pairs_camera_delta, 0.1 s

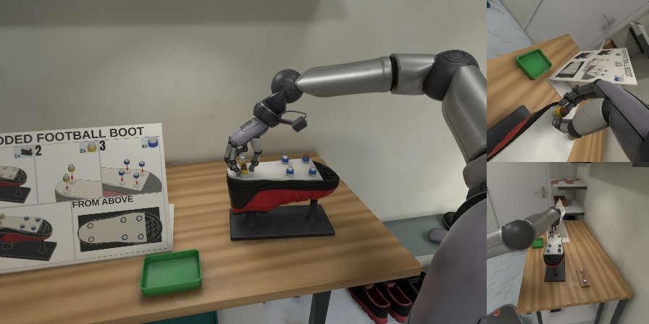R 4 14 676, 2 88 47, -98 12 -18, 18, tips 12 25 104, 20 55 105, 6 56 105, -8 36 47. Base. Camera 510, 0 -89 -47

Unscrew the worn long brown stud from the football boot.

position x=-2 y=+1 z=-2 rotation rx=-0.1 ry=+25.3 rz=+14.1 grip=+1 thumb thumb_x=+0 thumb_y=-1 thumb_z=+0 index index_x=+0 index_y=-1 index_z=+0 middle middle_x=+0 middle_y=+0 middle_z=+0 ring ring_x=+0 ring_y=-1 ring_z=+2
